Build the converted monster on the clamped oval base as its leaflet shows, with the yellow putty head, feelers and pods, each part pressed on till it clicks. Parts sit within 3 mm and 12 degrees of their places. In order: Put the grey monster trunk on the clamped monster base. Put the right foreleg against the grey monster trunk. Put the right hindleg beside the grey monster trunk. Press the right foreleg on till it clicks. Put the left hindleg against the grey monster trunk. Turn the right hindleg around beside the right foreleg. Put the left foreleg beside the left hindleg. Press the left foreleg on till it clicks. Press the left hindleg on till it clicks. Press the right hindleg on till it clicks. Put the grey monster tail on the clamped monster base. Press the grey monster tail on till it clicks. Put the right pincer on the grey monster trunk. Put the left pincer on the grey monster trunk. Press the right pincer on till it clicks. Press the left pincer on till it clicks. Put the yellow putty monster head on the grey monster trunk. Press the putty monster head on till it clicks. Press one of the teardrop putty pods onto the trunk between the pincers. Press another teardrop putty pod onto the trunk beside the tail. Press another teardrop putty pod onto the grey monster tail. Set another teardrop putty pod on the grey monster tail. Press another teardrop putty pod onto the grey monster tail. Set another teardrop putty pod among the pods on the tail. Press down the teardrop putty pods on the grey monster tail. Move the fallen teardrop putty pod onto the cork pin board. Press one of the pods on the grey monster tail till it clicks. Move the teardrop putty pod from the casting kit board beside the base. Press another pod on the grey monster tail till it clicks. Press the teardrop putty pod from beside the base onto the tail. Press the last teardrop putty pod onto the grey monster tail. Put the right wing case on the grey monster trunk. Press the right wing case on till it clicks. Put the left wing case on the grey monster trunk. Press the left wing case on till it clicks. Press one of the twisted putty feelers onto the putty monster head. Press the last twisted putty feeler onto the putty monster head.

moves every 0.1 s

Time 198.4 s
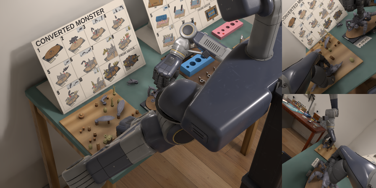C547 R527818549485594470442467426000t521544581i517548624m506543574r490540567l477538560e607792543 L497832504501600500560500420022t515479624i515428626m507456575r490460566l479461560e467765420

Li500501499
Li501501499
L501500500
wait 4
R502503500 Li499500501
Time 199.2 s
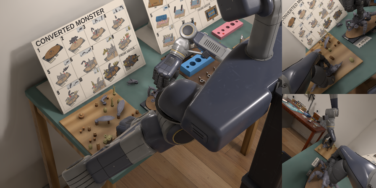C547 R526818549485594470441467426000t521544581i517548624m506543574r490540567l477538560e607792542 L497832504501600500560499420022t515479624i516429625m507456575r490460566l479461560e467765420

R502507500
R502508499
R501506499 Li500499500
R501505499i500501500
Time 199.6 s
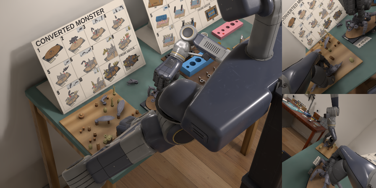C547 R527821550484594470441467426000t521544581i517548625m506543574r490540567l477538560e607793542 L497832504501600500560499420021t515479624i515429626m507456575r490460566l479461560e467765420

R501506499
R501508498i500502501
R501510497i499504502
R501513497i499503501 Li499499500
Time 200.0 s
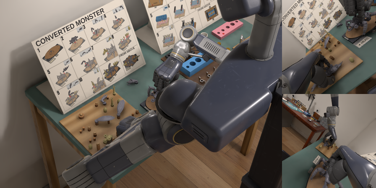C547 R527822550484594470441466426000t521544581i517548624m506543574r490540567l477538560e607793542 L497832504501600500560499420022t515479624i515429625m507456575r490460566l479461560e467765420

R501515496i499500500 Li499499500
R500515496i500501500
hold
hold
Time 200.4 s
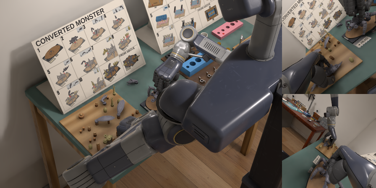C547 R527822550483594470442466426000t521544580i517546624m506543574r490540567l477538560e607793542 L498832504501600500560500420022t515479624i515428625m507456575r490460566l479461560e467765420

hold
R502509497
R502502497
R502495497 Li500499500
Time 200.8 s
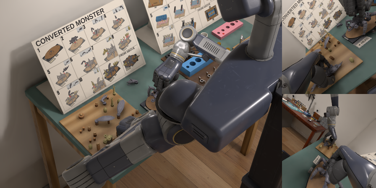C547 R527822550484594470441467426000t521544580i517546624m506543574r490540567l477538560e607793542 L497832504501600500560499420021t515479624i515429625m507456575r490460566l479461560e467765420

R502488497
R503483498500503500500e504498502
R503484501501507500500
R505491503501513499500i500502501
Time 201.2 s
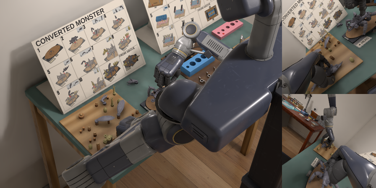C547 R527816550483594472436468430000t521544580i518546624m506543574r490540567l477538560e609793541 L497832504501600500560499420022t515479624i515428625m507456575r490460566l479461560e467765420

R506497504501519499500 Li500501500
R507500505501525500500
R509500504501527500500
R509500504500526500500
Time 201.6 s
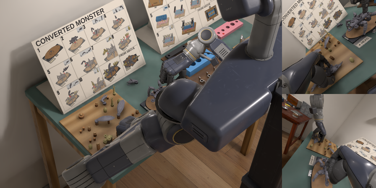C547 R530816553475595481415469458000t521544581i518548625m506543574r490540567l477538560e612798525 L497832504501600500560499420022t515479624i515428625m507456575r490460566l479461560e467765420

R507500504499523501500 L501500499
R506501504499518501500
R504503503500513501500
R502507501
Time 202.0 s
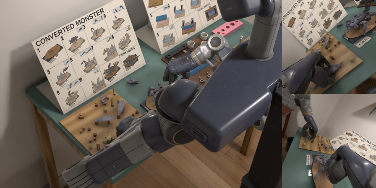C547 R532817554469594487408467481000t521544581i518548625m506543574r490540567l477538560e610800509 L497832504501600500560499420022t515479624i515428625m507456575r490460566l479461560e467765420

R502510500500502500500
R501511499
R501509499
R500507499 Li500499500
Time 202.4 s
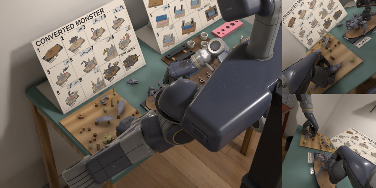C547 R532821554469594487407467481000t521544581i518548625m506543574r490540567l477538560e609800506 L497832504501600500560499420022t515479624i515429625m507456575r490460566l479461560e467765420

R500506500
R501507499
R501509499i499499500
R501512499
